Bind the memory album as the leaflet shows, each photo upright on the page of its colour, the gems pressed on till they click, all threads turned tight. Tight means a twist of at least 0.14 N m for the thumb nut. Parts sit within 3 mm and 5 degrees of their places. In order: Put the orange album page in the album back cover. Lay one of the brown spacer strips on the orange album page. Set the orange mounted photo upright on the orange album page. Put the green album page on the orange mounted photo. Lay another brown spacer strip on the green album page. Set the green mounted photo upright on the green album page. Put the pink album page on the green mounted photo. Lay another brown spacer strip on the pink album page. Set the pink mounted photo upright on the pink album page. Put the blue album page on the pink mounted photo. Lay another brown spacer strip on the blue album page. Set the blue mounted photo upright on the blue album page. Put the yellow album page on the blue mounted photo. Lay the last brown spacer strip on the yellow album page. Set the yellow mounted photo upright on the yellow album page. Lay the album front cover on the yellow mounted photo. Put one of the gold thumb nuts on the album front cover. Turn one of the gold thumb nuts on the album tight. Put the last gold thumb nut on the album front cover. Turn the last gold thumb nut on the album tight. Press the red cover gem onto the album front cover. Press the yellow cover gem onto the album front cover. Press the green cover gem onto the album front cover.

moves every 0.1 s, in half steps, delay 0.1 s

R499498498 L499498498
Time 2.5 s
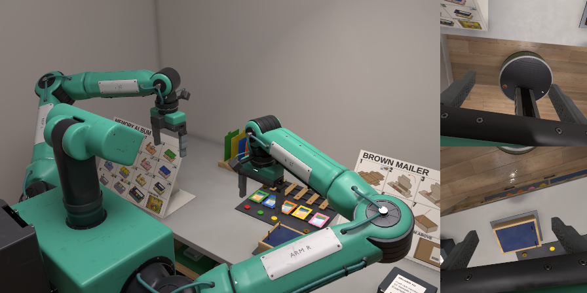C527 R523659474500600499427500568110e569617395 L458642524500600501573501432110e368600546

R499492498 L499492498
R499478498e500484503 L499478498e503482500
R499462498e501466502 L499462496e503466500
R497456497e501458502 L499456496e504458502
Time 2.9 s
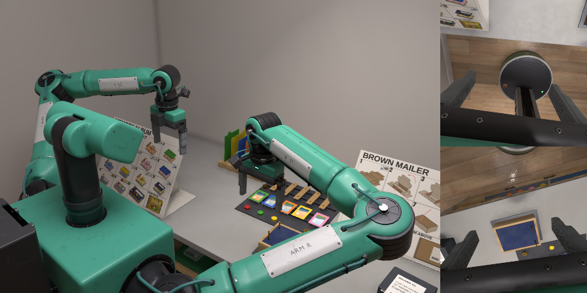C527 R523656474499600499427500568110e569616395 L458639524499600500573501432110e368599546

R499460496e501462502 L497460497e504460502
R500472497e501472502 L499472498e503470503
hold
hold
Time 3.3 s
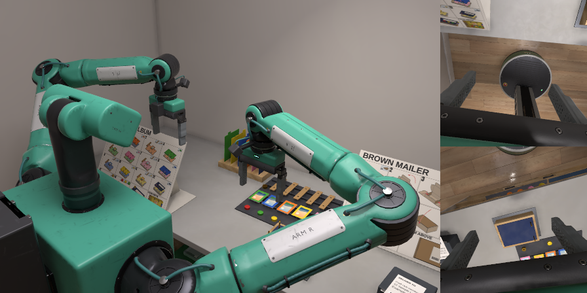C527 R523649474500600499427500568110e569607395 L458632524500600500573501432110e368591546

hold
hold
hold
B501501502
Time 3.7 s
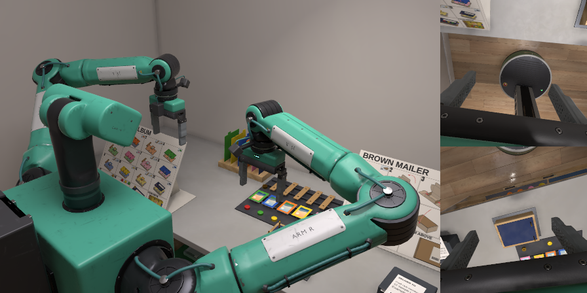C527 R523649474499600499427500568110e569607395 L458632524500600500573501432110e368591546

B505507511
B511515525
B517524539
B522532551
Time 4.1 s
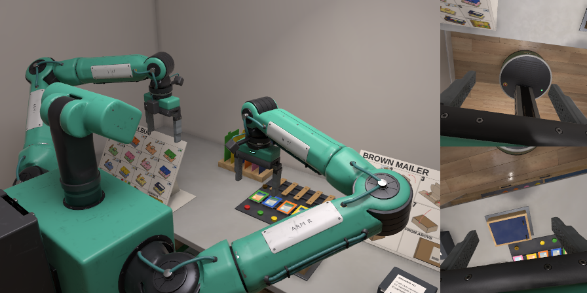C527 R520649483499600500424500564110e569607404 L452632530499600501576501435110e362590548

B526540561
B528544569
B529546573
B530547574
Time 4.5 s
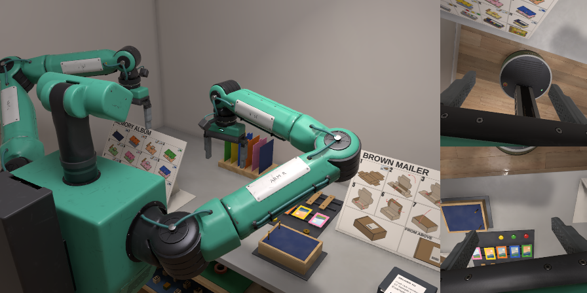C527 R497650522500600499413500549110e562607449 L421632555499600500587501451110e333591554

B529545571
B526541566
B523536557
B519529546
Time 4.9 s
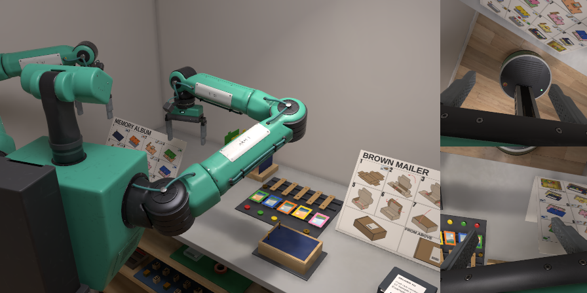C527 R464650556500600499405501530110e543607499 L384632573500600500595500470110e297590554

B514520533
B508510518
hold
hold
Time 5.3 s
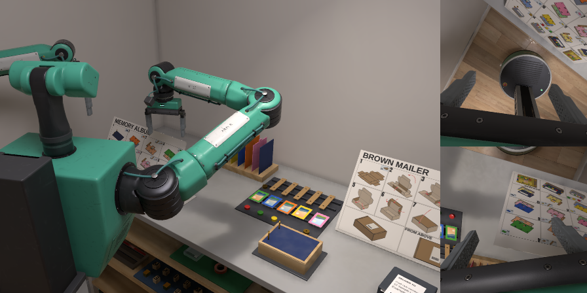C527 R449649568500600499402501522110e530607522 L368632578500600500597500478110e280590552

hold
hold
hold
hold
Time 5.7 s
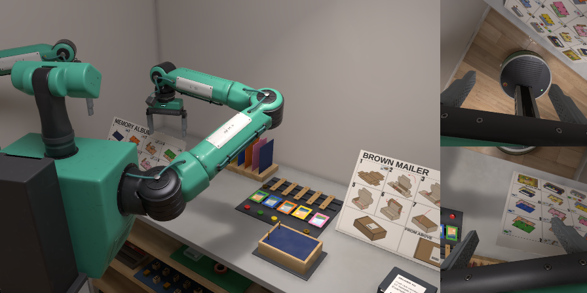C527 R450649568500600499402500522110e530607522 L369632578499600500597501478110e280590552

hold
hold
R509500505502510500460
R521504517504524497460
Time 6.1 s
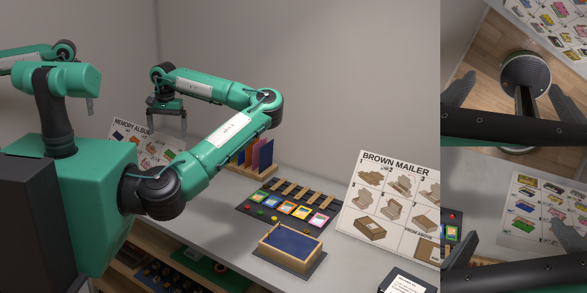C527 R451649568500600499403500523110e530607522 L369632578499600500597501478110e280590552

R538508533506544497460
R554510544510560496460
R565510552512570496462
R572512557514574496500e510498486
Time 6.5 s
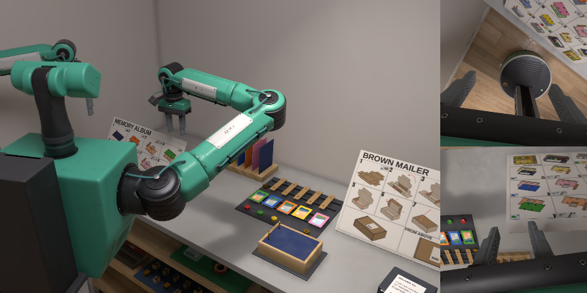C527 R459652576503600504417501556032e532608520 L369632578499600500597501478110e280590552

R575514563516576497500e508498489
R575514565516576499500
R577516567516576499500
R580516570518574501500
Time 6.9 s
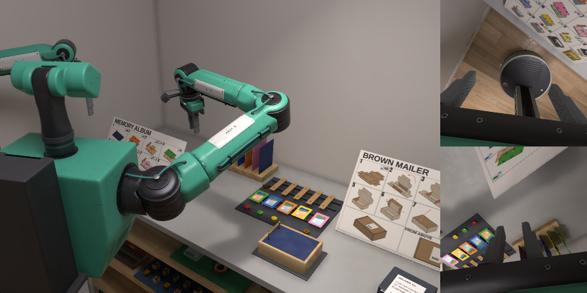C527 R475655590509599510460494591026e534608517 L369632578499600500597501478110e280590552

R580516570521574503500
R580518568521574505500
R580520568521574505500e497512509
R578520569523574506500e494512513
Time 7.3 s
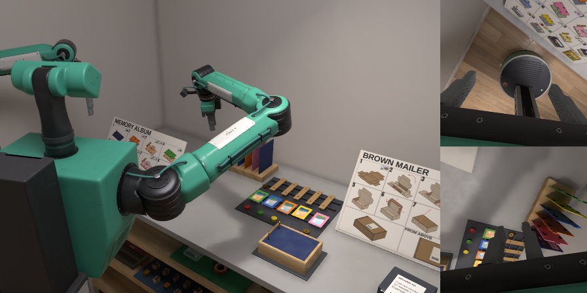C527 R492659606514597517514481597026e535611518 L369632578499600500597501478110e280590552

R573518567526572508500e492512515
R571520562526572508500e493518517
R566522558526572510500e491522520
R559524553526570512500
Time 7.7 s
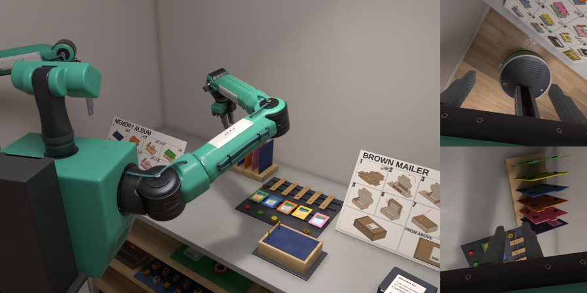C527 R508664620520595525563468571026e534613520 L369632578499600500597501478110e280590552

R555522550528570514500
R550522545530570513500
R542522538531568515500
R536524535531568517500
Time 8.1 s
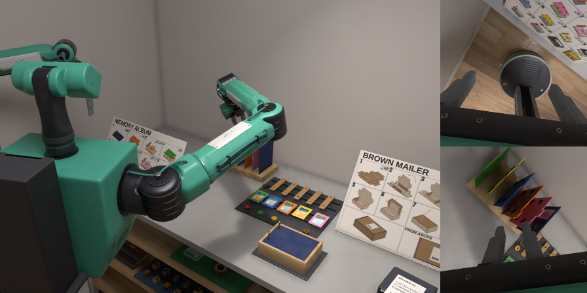C527 R520669631525591532592467523026e533618523 L369632578499600500597501478110e280591552

R531524530531568519500
R526524526531568519500
R524522521534564521500
R519524515533560519500e499518506
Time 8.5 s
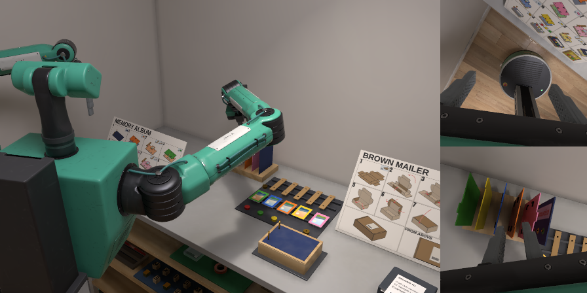C527 R526675638530588538593482469026e532623526 L369632578499600500597501478110e280591552

R513524508527548516500
R505522505518534511500
R502518502509518507500
R500510500
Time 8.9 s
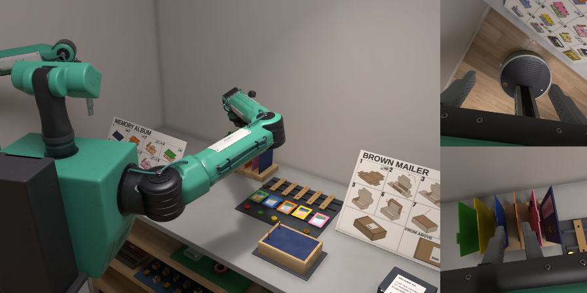C527 R529680640534584542579499439026e533626526 L369632578499600500597501478110e280590552

R500504498
hold
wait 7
R499496496
hold
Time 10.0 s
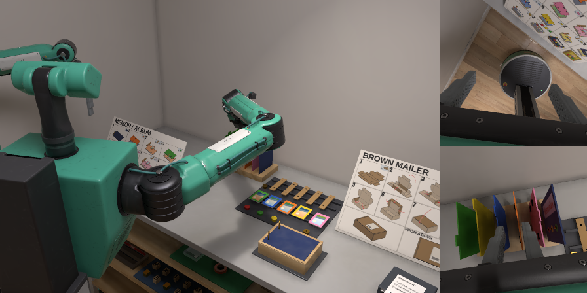C527 R529681640534584543579500439026e533627526 L369632578499600500597501478110e280591552

R499496496
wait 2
R502508500500500502496
R508518501
R515532504501500504500
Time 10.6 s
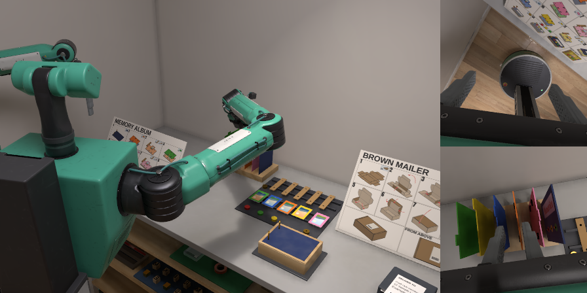C527 R529682640533584543579500439022e533628526 L369632578499600500597501478110e280590552

R520540509
R518542513498500502500
R514538514
R508526511
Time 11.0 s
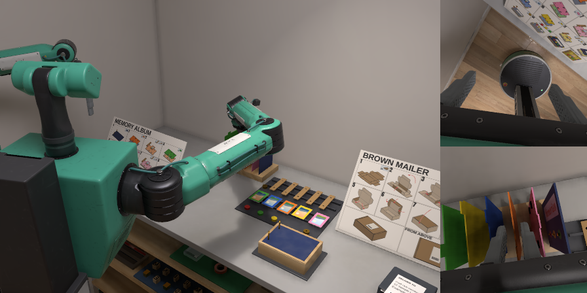C527 R533690642531585542579501438022e532632528 L369632578499600500597501478110e280591552

R505514505
R502504502
hold
hold
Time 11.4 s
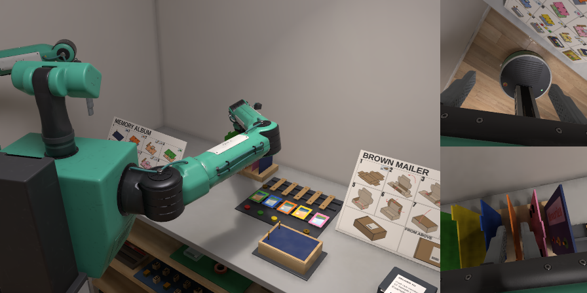C527 R534694644531585542579501438022e530635529 L369632578499600500597501478110e280590552

R500498498500500500478
hold
hold
hold
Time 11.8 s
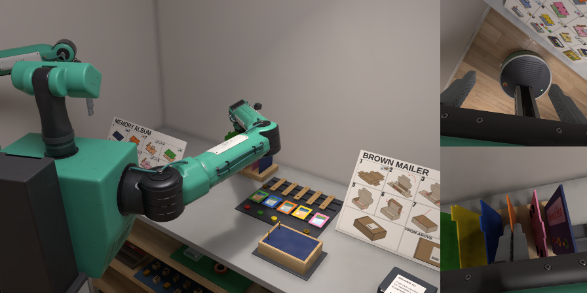C527 R534695644531585542579501438001e530635529 L369632578499600500597501478110e280590552

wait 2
R499488496
R499476496
R500454498
R502432498
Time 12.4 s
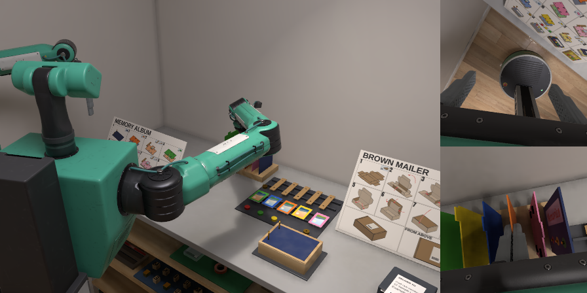C527 R534692644531585542579501439001e531634529 L369632578499600500597501478110e280591552

R502410498
R502398498
R500392500e485452504
R502392498
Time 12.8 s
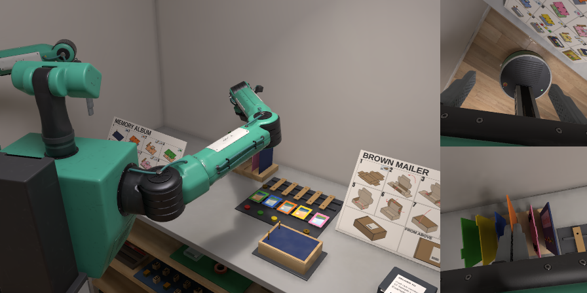C527 R535672644531585542579502438001e530627528 L369632578499600500597501478110e280590552

R502398489503500504500
R504410475507500507500
R508432450512500514500
R512456425517500520500
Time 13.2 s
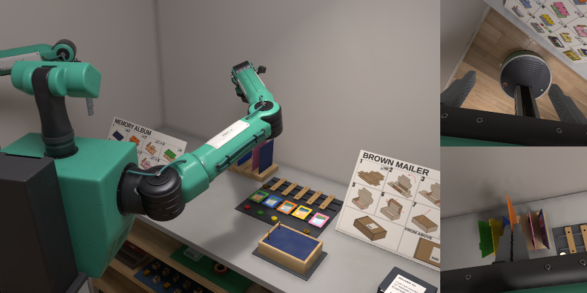C527 R535652641528585545579507439001e531618526 L369632578499600500597501478110e280590552

R516478408522500525500
R517490400523500529500
R518500396523500529500
R516506396523500529500e557540374
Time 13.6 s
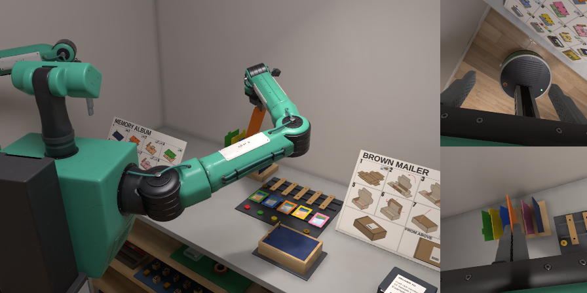C527 R539648622513581558575530441001e547620504 L369632578499600500597501478110e280590552

R516512398521500527500e544538371
R516514398520500527500e533540375
R516518396520500525500e524544371
R516518396520500525500
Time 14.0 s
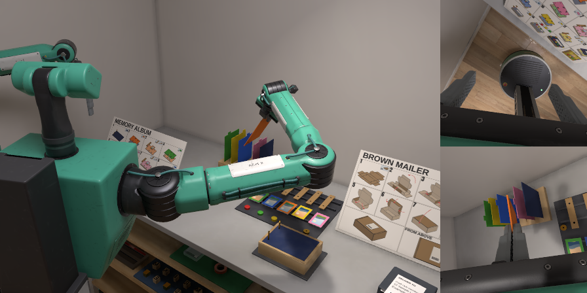C527 R543650601498572570566553447001e558629476 L369632578499600500597501478110e280591552

R516522398518498523500
R517524400518498523500
R517526400518500522500
R516526398518500522500
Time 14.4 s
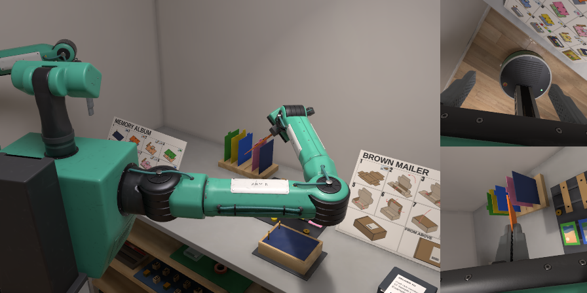C527 R547655579486560579556571456001e559637448 L369632578499600500597501478110e280590552

R517528400517500520500e466524386
R519532400515500520500e461530393
R517532402515500520500
R517532402515498518500
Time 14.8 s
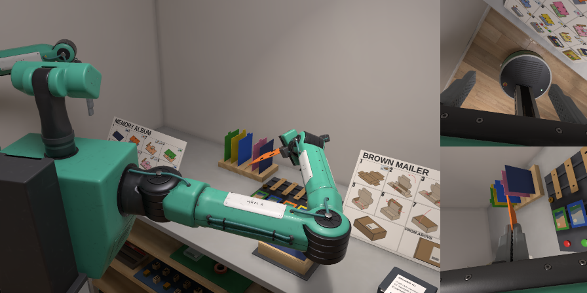C527 R552661558479547586544583465001e553643422 L369632578499600500597501478110e280591552

R517536402513498516500
R517536402512500514500e443554420
R515538404512500514500
R515540402510500515500
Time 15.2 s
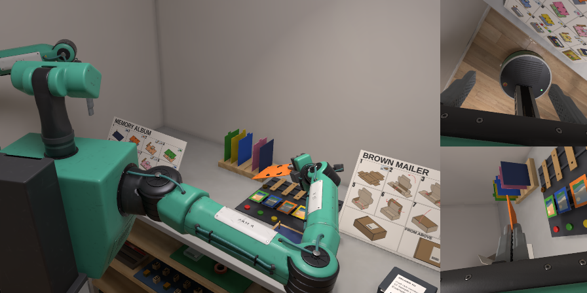C527 R556670537474536590533591474001e542651402 L369632578499600500597501478110e280591552

R517542402510500513500e437556445
R517542404510500511500e436558453
R516544406507498509500e439552461
R514546409505498507500e444542466
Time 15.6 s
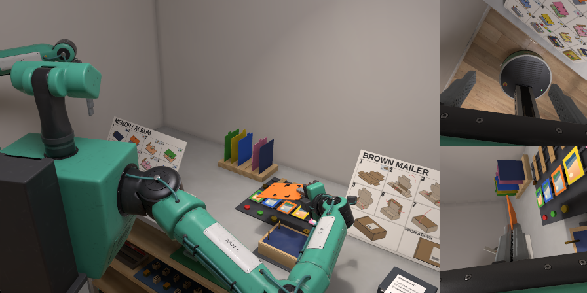C527 R560679517471526592525595481001e528664389 L369632578499600500597501478110e280591552

R513548415505500507500
R510546425
R508542446502500502500
R505534467
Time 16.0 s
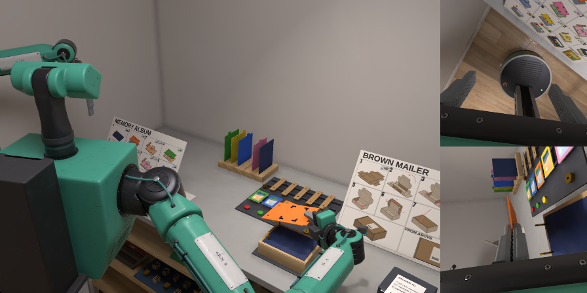C527 R564689500470522593521597484001e516672383 L369632578499600500597501478110e280591552

R500522486
R497512496
R498504500
hold
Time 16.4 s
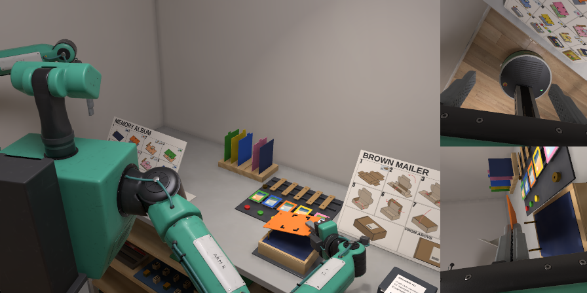C527 R564694497470521593520597484001e514674382 L369632578499600500597501478110e280591552

hold
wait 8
R497502496500498502500
R497506494
R497510492500498502500
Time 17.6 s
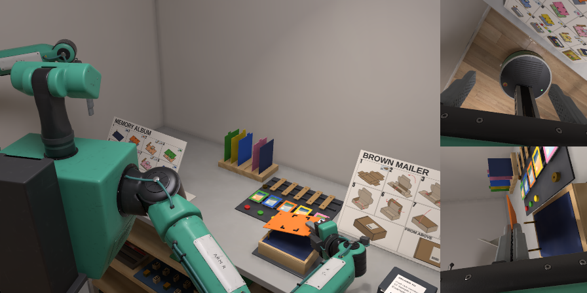C527 R564694497469521593520597484001e514674382 L369632578499600500597501478110e280591552

R498514490498496500500e499510504
R499514492e501508504
R497512496
R498512498
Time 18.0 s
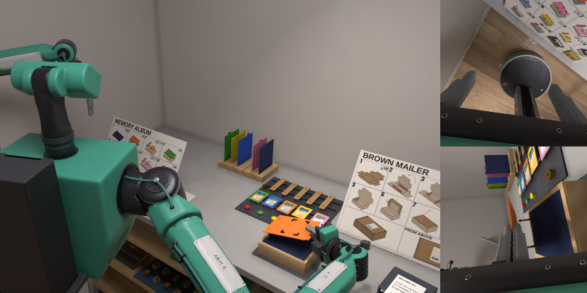C527 R564697496467522592520597484001e514675383 L369632578499600500597501478110e280591552

R498510498
R500508498
R500506498
hold
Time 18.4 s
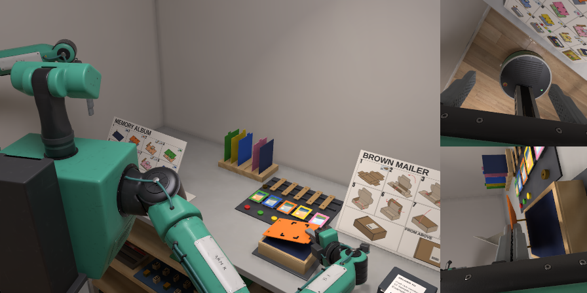C527 R564700496467522592520597484001e514676383 L369632578499600500597501478110e280591552

hold
hold
R498500498
R498506498
R498514498
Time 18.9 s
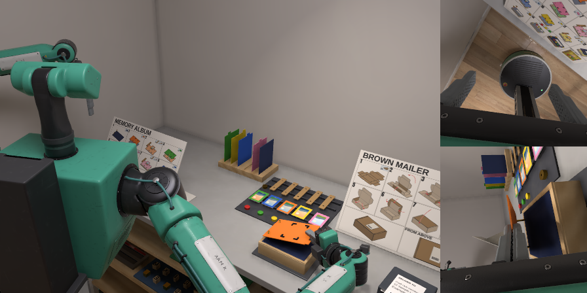C527 R564701496467522592520597484001e514676383 L369632578499600500597501478110e280591552

R498518498500500500539
R498518498
R498514498
hold
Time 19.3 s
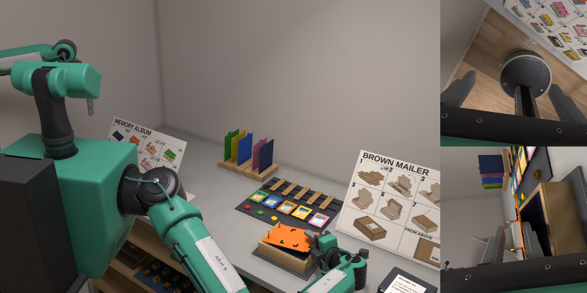C527 R564705495467522592520597484037e514677384 L369632578499600500597501478110e280591552

R500500498
R505498495
R510496488
R519494481
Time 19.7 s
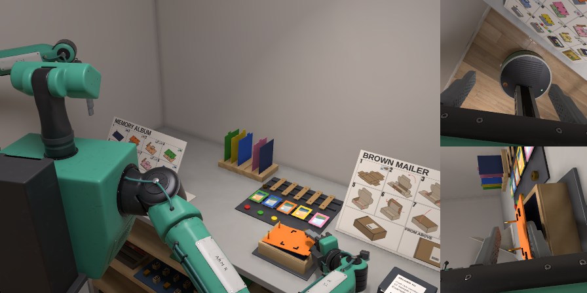C527 R565706495467522592520597484040e514678384 L369632578499600500597501478110e280591552

R526494476e507502507
R523494480
R514496486
R507498493
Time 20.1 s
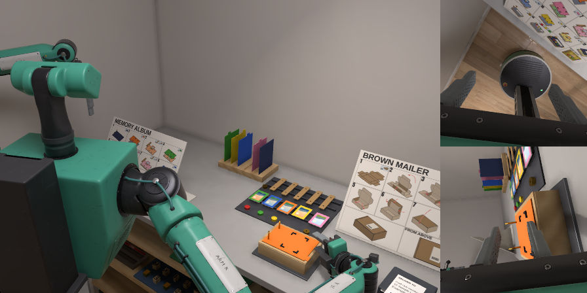C527 R570705491467522592520597484040e515678385 L369632578499600500597501478110e280591552

hold
hold
hold
R496484501498500500497
R497470509496498499497
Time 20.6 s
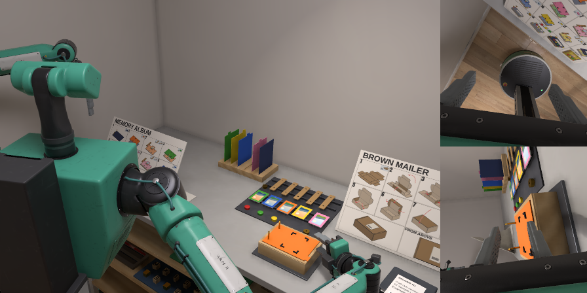C527 R571705491467522592520597484040e516677385 L369632578499600500597501478110e280591552

R498458525489496494500
R501452542482494487500
R501454561475492484500e558436523
R504462574471490480500e571432539
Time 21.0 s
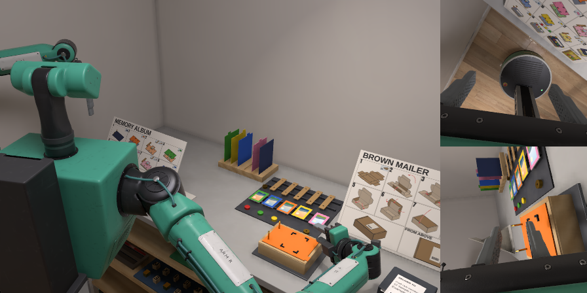C527 R571698496466531589525594477037e521669385 L369632578499600500597501478110e280591552

R505470584467490481500e577426553
R504476588467490481500e577430565
R507482592468490479500e578438581
R509488594468490479500
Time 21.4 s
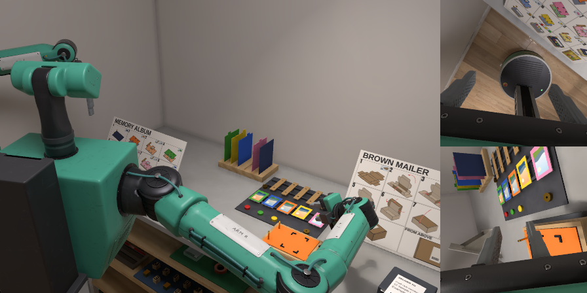C527 R572691513466555576540582458037e537654396 L369632578499600500597501477110e280590552

R511494597469492481500
R512500599469492481500
R514506599468490479500
R517512596468490479500
